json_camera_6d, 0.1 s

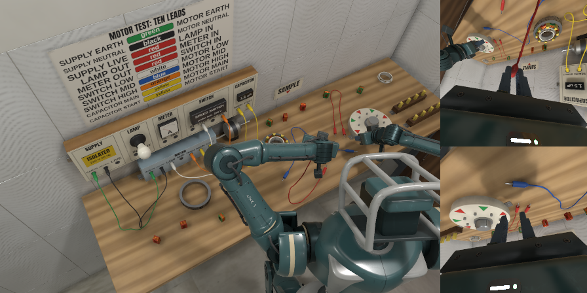R 596 -38 1464, -13 1 99, -97 21 -13, 26. L 338 -16 1195, 23 -14 96, -94 -28 19, 12. Base. Camera 1288, -1 -56 -83
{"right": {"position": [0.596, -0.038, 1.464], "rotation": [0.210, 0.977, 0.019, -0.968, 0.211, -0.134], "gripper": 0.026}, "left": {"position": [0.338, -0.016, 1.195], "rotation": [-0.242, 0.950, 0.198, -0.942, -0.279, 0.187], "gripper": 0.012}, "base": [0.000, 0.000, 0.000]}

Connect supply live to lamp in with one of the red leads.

{"right": {"position": [0.596, -0.038, 1.464], "rotation": [0.211, 0.977, 0.019, -0.968, 0.211, -0.133], "gripper": 0.026}, "left": {"position": [0.303, -0.001, 1.234], "rotation": [-0.257, 0.956, 0.140, -0.942, -0.280, 0.186], "gripper": 0.000}, "base": [0.000, 0.000, 0.000]}
